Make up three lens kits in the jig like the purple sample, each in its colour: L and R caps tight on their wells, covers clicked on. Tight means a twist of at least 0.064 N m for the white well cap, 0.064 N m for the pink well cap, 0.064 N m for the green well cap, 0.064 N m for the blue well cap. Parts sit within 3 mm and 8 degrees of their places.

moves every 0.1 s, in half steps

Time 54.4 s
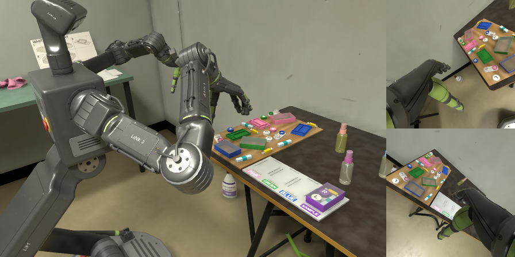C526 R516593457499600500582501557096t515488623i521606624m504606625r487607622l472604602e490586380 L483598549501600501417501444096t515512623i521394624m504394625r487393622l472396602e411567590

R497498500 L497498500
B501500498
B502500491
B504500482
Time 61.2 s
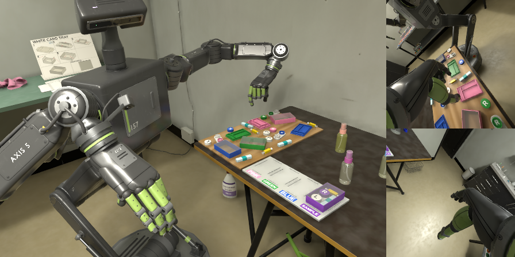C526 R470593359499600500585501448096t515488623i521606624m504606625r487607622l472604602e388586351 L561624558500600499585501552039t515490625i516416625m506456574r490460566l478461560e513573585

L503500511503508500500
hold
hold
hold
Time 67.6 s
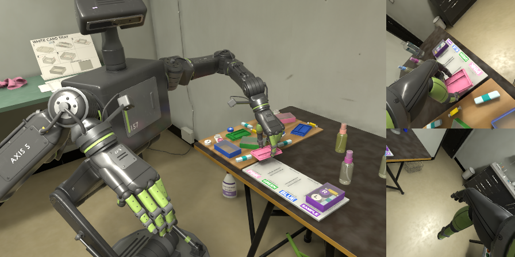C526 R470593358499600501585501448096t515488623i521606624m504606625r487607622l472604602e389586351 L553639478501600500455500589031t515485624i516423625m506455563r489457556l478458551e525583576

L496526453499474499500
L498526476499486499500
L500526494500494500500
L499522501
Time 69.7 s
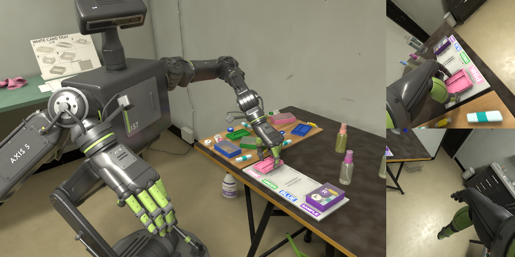C526 R470593358499600501585501448096t515488623i521606624m504606625r487607622l472604602e389586351 L554647474507600496446507584031t516486625i514423625m506455563r489457556l478458551e528589572

L496504501
L492502503
L494500503501500504500
L499502501503500508500t501488499i502511499
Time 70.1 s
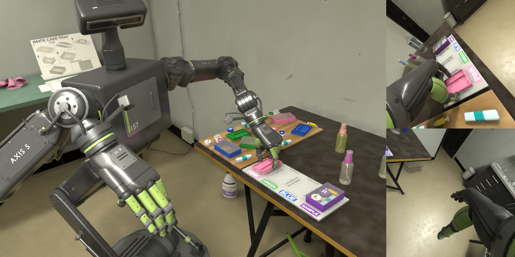C526 R470593358499600501585501448096t515488623i521606624m504606625r487607622l472604602e389586351 L553648474506600496446507584031t516485624i514423625m506455563r489457556l478458551e528589572

L500502500504500507500t501496500i501504500
L500500500t501501500i500499500
Lt500504500i499498500
Lt500505500i499496500
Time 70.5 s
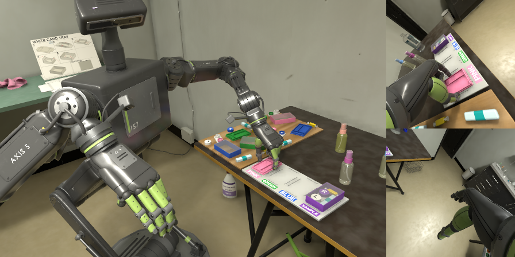C526 R470593358499600501585501448096t515488623i521606624m504606625r487607622l472604602e389586351 L553648475503600498445503584034t516487625i514421625m506455563r489457556l478458551e528589571

Lt500505500i500495500m500501505r500500503l501502502
Lt500502500i501496500m500502507r500501504l500501503
Lt499500500m500501507r500502507l501502506
Li501500500m500500506r500501504l500501504
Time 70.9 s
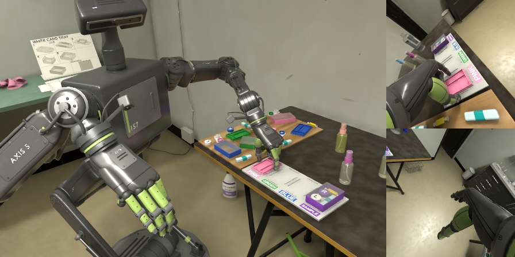C526 R470593358499600501585501448096t515488623i521606624m504606625r487607622l472604602e389586351 L553648475503600498445504584039t516491625i515416625m506457570r490459560l478460554e528589571

Lr500499503
Lm500500503r500500502l500500502
hold
Lr500500502l501500502
L500496500r500500502
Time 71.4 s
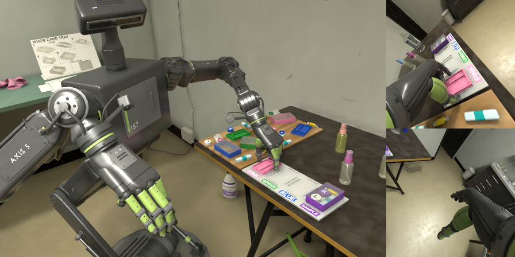C526 R470593358499600501585501448096t515488623i521606624m504606625r487607622l472604602e389586351 L553648474503600498445504584039t515490625i515416625m506457574r490459564l478461558e528589571

L500490500l501500501
L500482500r500501501
L501472501
L501462501t500507500i500493500
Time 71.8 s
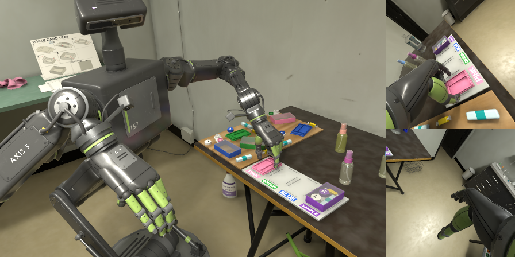C526 R470593358499600501585501448096t515488623i521606624m504606625r487607622l472604602e389586351 L553645474503600498445503584039t515490625i515416625m506457574r490460566l479461559e528588571

L503456506500496500500t500518500i500482500
L509458514500488500500t500518499i500482499
L528466537499470501500
L547476561499450501500t500504499
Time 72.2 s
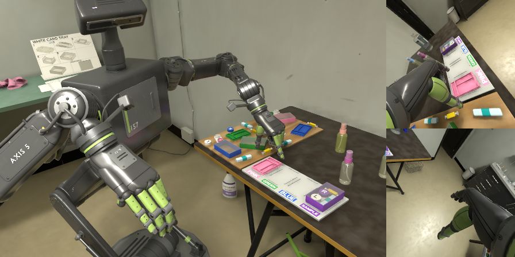C526 R470593358499600501585501448096t515488623i521606624m504606625r487607622l472604602e389586351 L556636478503600498437504577066t515508624i515398625m506457574r490460566l479461559e527585574

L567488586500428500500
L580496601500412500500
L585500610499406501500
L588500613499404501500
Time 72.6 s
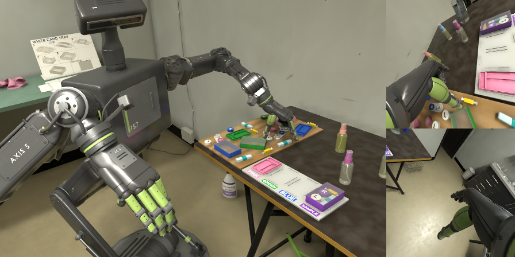C526 R470593358499600501585501448096t515488623i521606624m504606625r487607622l472604602e389586351 L569635496503600498407504536067t515510624i515398625m506457574r490460566l479461559e522580579

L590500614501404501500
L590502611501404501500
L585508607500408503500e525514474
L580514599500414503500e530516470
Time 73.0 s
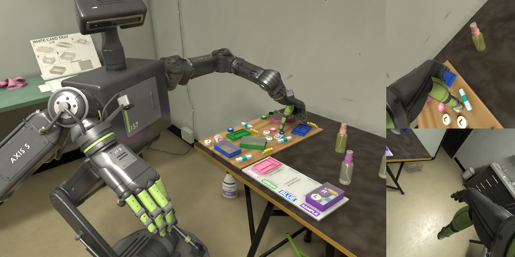C526 R470593358499600501585501448096t515488623i521606624m504606625r487607622l472604602e388586351 L590636523502600499409501459067t515510624i515398625m506457574r490460566l479461559e524582577

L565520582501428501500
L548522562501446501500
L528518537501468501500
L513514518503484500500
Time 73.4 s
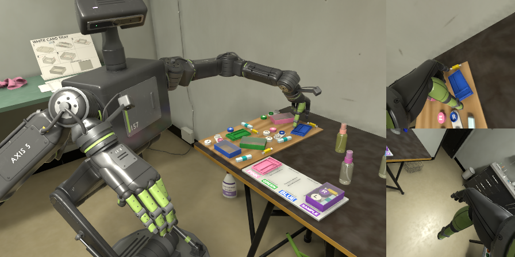C526 R470593358499600501585501448096t515488623i521606624m504606625r487607622l472604602e389586351 L601640537500600499433499426067t515510624i515398625m506457574r490460566l479461559e529585572

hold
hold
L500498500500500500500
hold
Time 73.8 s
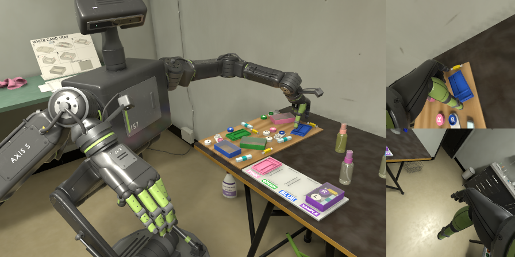C526 R470593358499600501585501448096t515488623i521606624m504606625r487607622l472604602e389586351 L602641538500600500435500424067t515510624i515398625m506457574r490460566l479461559e529586571

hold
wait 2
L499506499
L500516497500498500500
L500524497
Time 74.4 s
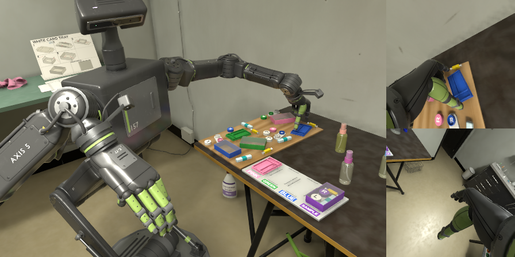C526 R470593358499600501585501448096t515488623i521606624m504606625r487607622l472604602e389586351 L602643537500600500436500424067t515510624i515398625m506457574r490460566l479461559e529587570

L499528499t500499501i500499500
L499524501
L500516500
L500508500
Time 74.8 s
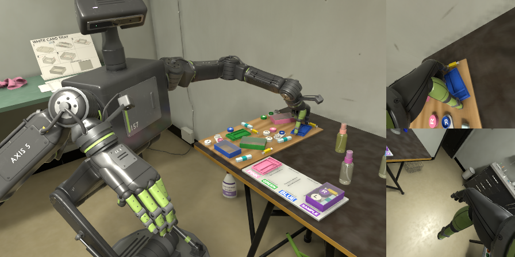C526 R470593358499600501585501448096t515488623i521606624m504606625r487607622l472604602e389586351 L602648537500600500436500423066t515509624i515398625m506457574r490460566l479461559e530588570

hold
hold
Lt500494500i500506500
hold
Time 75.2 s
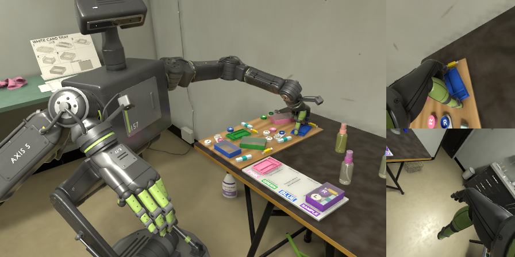C526 R470593358499600501585501448096t515488623i521606624m504606625r487607622l472604602e389586351 L602649537500600500436500423062t515506624i515401625m506457574r490460566l479461559e530589570

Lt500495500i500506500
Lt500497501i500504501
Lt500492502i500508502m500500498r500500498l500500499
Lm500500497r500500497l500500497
